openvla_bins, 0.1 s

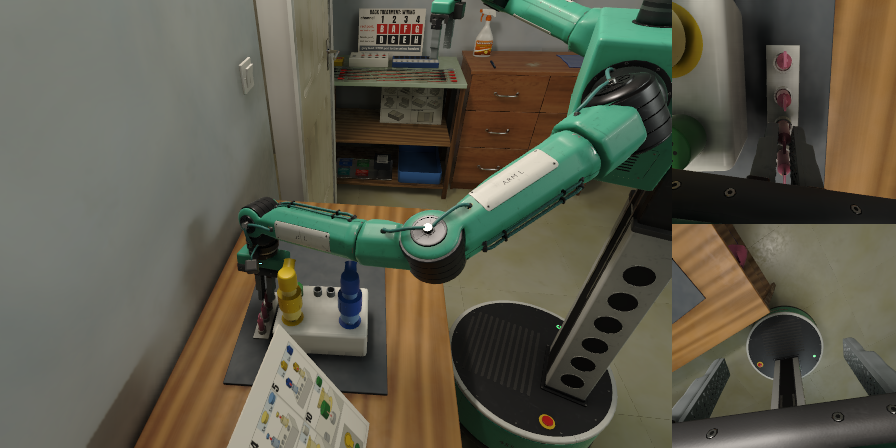R 285 -476 1067, 2 79 62, 48 -55 68, 110. L -165 168 930, -3 88 48, -97 -14 21, 12. Base. Camera 764, -2 -79 -62

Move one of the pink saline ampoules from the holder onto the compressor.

128 128 128 128 128 128 255 129 113 118 128 132 131 22 128 128 128
